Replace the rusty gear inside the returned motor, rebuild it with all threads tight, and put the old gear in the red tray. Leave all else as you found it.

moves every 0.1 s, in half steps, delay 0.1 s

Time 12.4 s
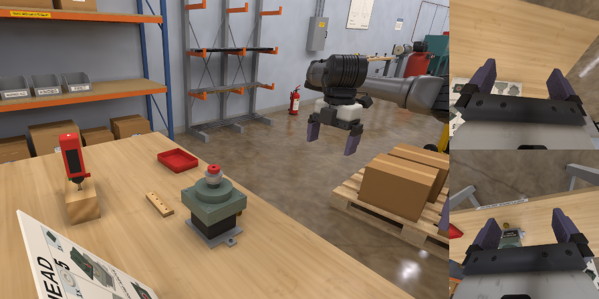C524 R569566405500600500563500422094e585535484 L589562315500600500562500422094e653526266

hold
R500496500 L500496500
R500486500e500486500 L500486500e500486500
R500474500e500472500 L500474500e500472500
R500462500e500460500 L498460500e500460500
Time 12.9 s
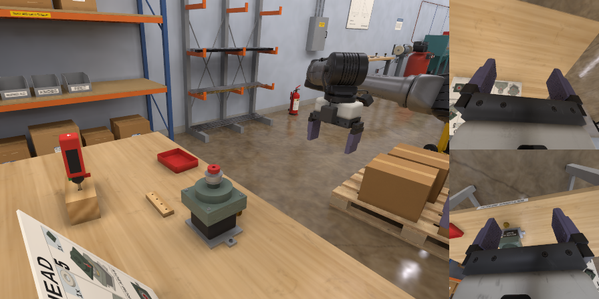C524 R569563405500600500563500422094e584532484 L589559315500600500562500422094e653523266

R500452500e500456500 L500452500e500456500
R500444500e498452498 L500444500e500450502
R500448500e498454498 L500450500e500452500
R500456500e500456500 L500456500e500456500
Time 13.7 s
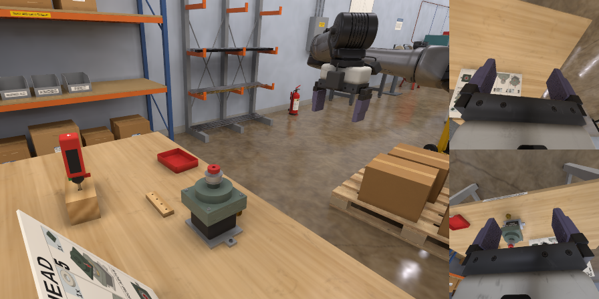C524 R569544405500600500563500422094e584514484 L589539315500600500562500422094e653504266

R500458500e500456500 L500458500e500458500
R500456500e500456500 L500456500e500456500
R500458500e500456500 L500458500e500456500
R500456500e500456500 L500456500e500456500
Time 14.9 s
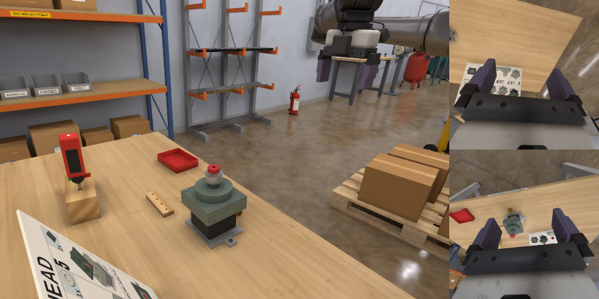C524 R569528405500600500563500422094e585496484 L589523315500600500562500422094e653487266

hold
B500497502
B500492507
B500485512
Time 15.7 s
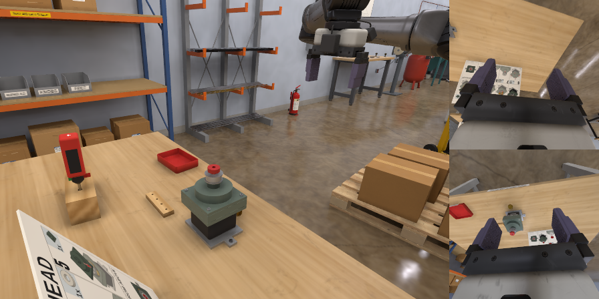C524 R561527406500600500567500426094e571496486 L586523318500600500567500426094e653487273

B497456532
B496451536
B495447540
B492442542
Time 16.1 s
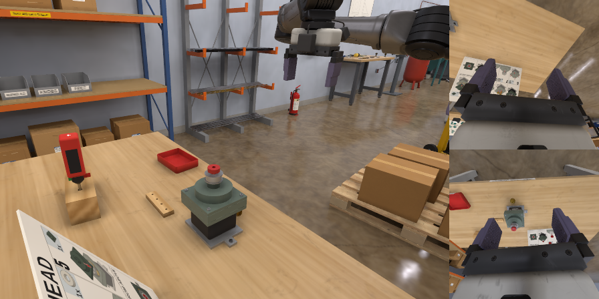C524 R547527409500600500575500433094e549496489 L581523323500600500574500433094e652487285

B489438545
B487435547
B484432549
B481430551
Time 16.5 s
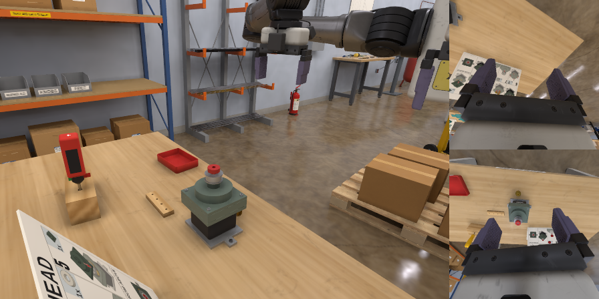C524 R530527413500600500583500444094e522496493 L576523332500600500583500444094e652487304

B478428553
B475428553
B472429553
B469430553
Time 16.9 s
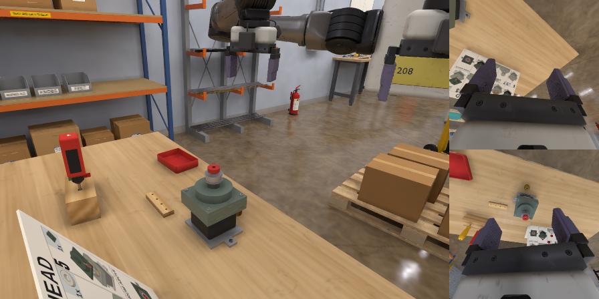C524 R514527418500600500590500457094e493496495 L571523346500600500590500457094e650487329

B466431553
B464433553
B463437552
B462441550
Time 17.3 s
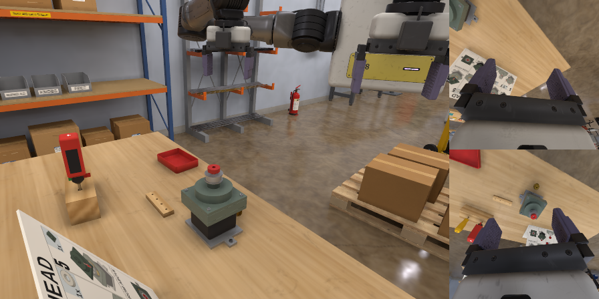C524 R500527424500600500596500471094e468496497 L568523361500600500596500471094e649487357

B461444548
B462449545
B463453543
B464458540
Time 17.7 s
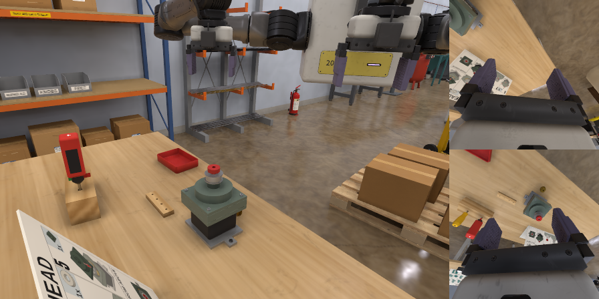C524 R491527430500600500599500484094e450496498 L566523376500600500599500484094e647487383

B465463537
B468467534
B472472530
B475477526
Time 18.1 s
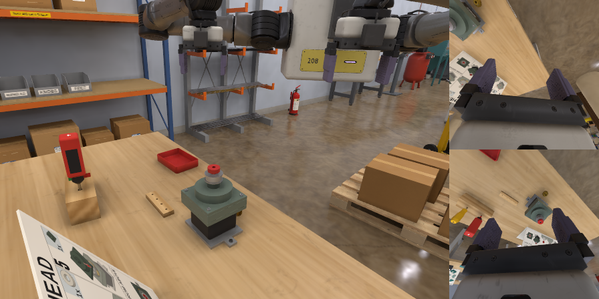C524 R486527434500600500600500494094e438496498 L566523388500600500600500494094e646487403

B479481521
B483485517
B487489513
B492493508
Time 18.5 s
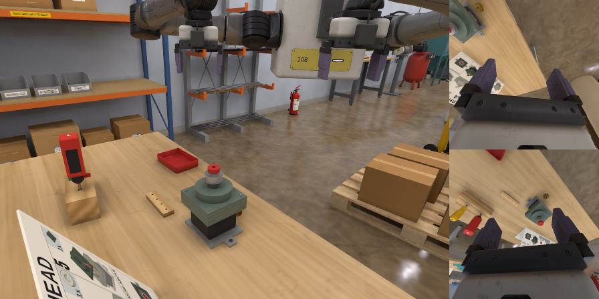C524 R484527436500600500600500499094e433496498 L566523395500600500600500499094e646487412

B496497504
hold
hold
hold
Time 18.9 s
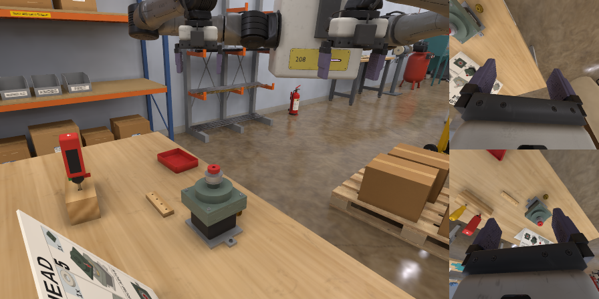C524 R484527437500600500600500500094e432496498 L567523396500600500600500500094e645487415

hold
hold
R502508490500506500500
R505518476500514500460
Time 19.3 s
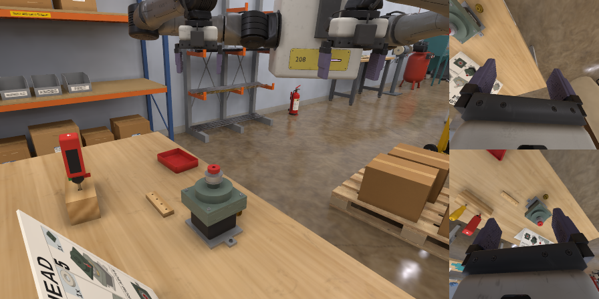C524 R484528436500600500600500499094e432496497 L567523396500600500600500500094e645487415

R511534457500530500460
R514546442500546500460
R515552434500560500500
R516552432498568500500
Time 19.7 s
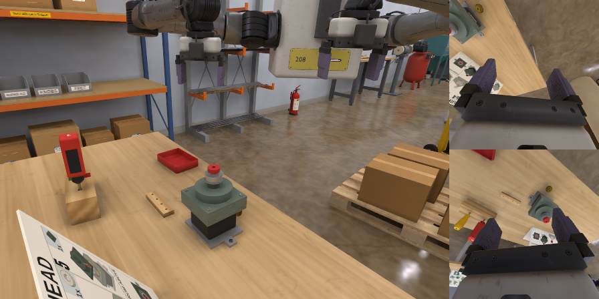C524 R487536425500600501595500469087e434493487 L567523396500600500600500500094e645487415

R515550434498572500460
R515548438498572500463e521490439
R515548438500574500500e523492437
R515548438498576500500e524496440
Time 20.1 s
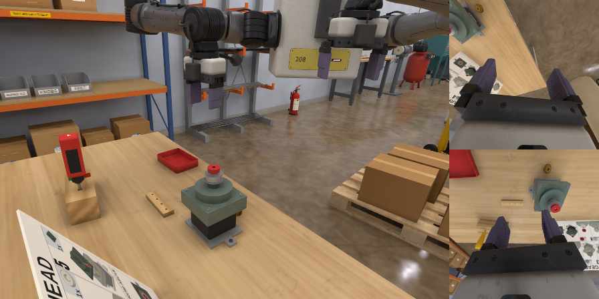C524 R490547412500600501567501426051e438491474 L567523396500600500600500500094e645487415

R514550440498574500500e526504440
R514550440498574500500e528506440
R515552436500572500500e531510439
R515554434500570500500e535510438
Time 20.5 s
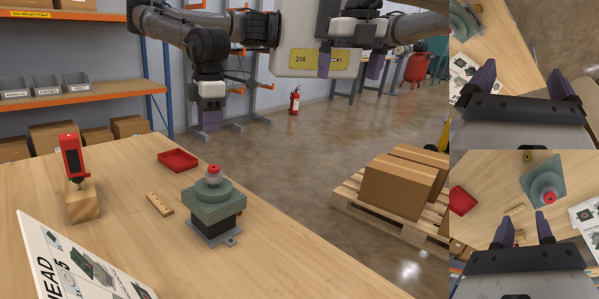C524 R493556401500600500527500404041e442492465 L567523396500600500600500500094e645487415

R515556438498562500500
R513556446498552502500
R510548463498534500500
R506534481498518500500
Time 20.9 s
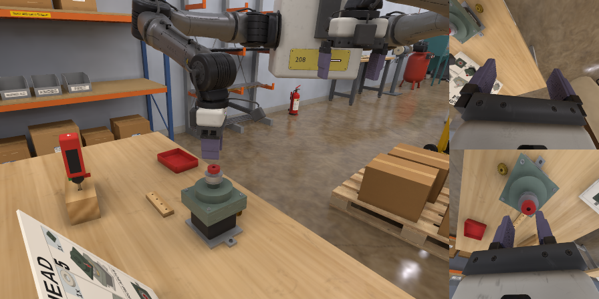C524 R496569388500600500484500401041e451496451 L567523396500600500600500500094e645487415

R499518494
R498506498500502500500
hold
hold
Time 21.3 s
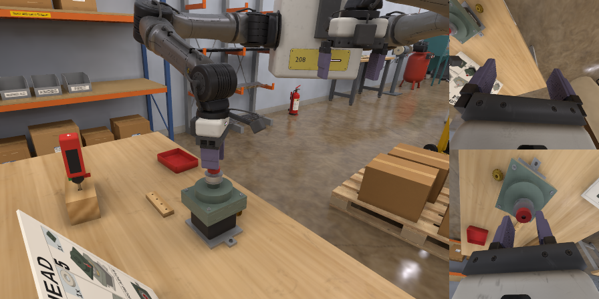C524 R496571387500600500480500402041e452497450 L567523396500600500600500500094e645487415

hold
R502508500
R502516500
R502520500
R502520500
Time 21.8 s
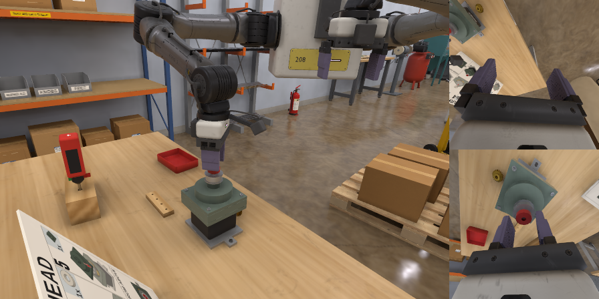C524 R497573387500600500481500402041e452498450 L567523396500600500600500500094e645487415

R502518500
R500514500
R500508500
hold
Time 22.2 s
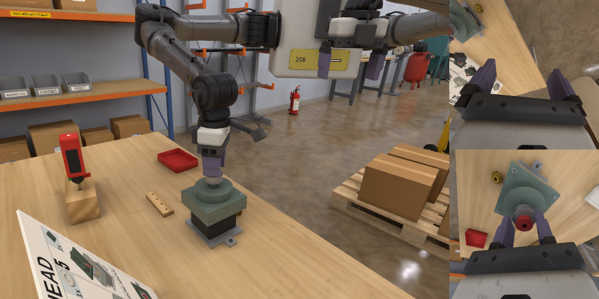C524 R497576387500600500481500402041e452500449 L567523396500600500600500500094e645487415

hold
R500498500500500502460
hold
R500500500500500500500
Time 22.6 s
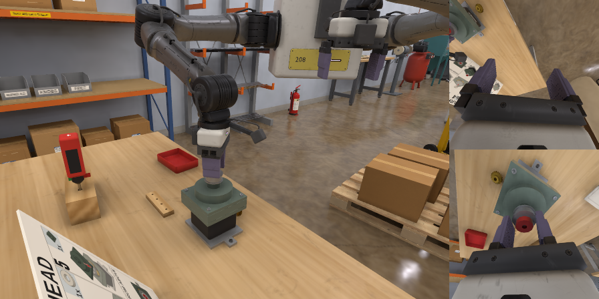C524 R497576387500600500481500402041e453500449 L567523396500600500600500500094e645487415

hold
hold
hold
hold
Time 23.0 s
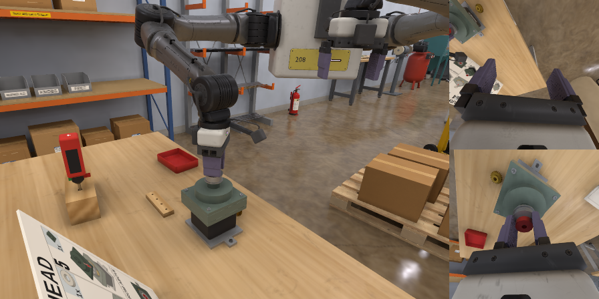C524 R497576387500600500481500402029e452500449 L567523396500600500600500500094e645487415

hold
R500500500500456500500e500496498
R500500500500410500500
R500500500500388500500
